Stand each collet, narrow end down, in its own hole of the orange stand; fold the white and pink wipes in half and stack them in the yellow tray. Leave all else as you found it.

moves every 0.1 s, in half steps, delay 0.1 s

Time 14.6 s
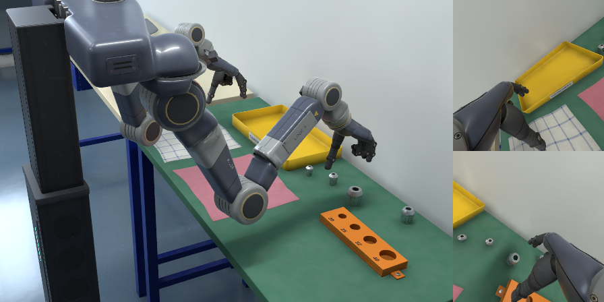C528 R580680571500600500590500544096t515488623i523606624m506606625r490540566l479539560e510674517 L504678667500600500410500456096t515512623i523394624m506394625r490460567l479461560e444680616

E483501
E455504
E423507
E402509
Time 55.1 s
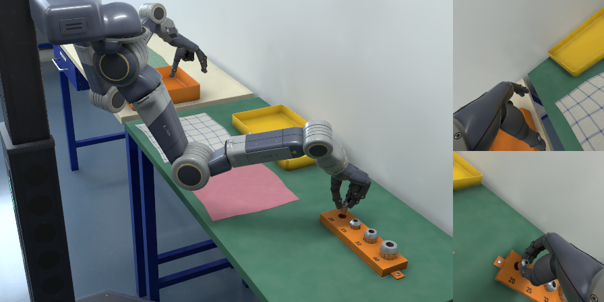C528 R577699553500600500590500544012t516531624i524559626m506557625r490543556l478542551e483673551 L472678721500600500410500456096t515512623i523394624m506394625r490460567l479461560e412680669

hold
R497498501
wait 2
R498508499506500496500
R496516498512500494500
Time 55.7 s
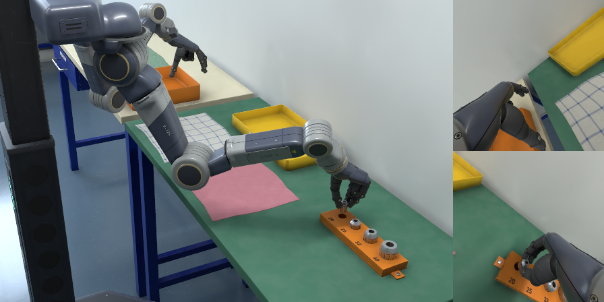C528 R577699553501600501590499544012t516531624i524559626m506557625r490543556l478542551e483673551 L472678721500600500410500456096t515512623i523394624m506394625r490460567l479461560e412680669

R496522498
R496522498504500497500
R498518499
R498514499t501516495
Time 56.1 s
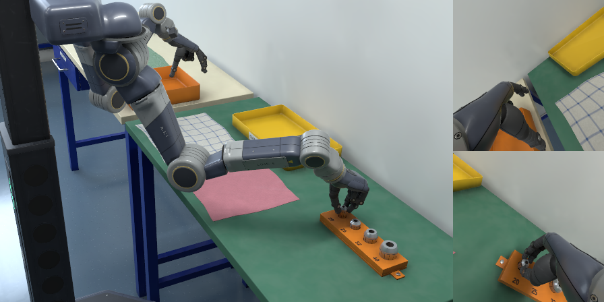C528 R577704553503600506590495544012t516531624i524559626m506557625r490543556l478542551e480675551 L472678721500600500410500456096t515512623i523394624m506394625r490460567l479461560e412680669

R498506499
hold
hold
R498498499t501508498i499494498m500497499 L489510481t500492501i500511501m500508500
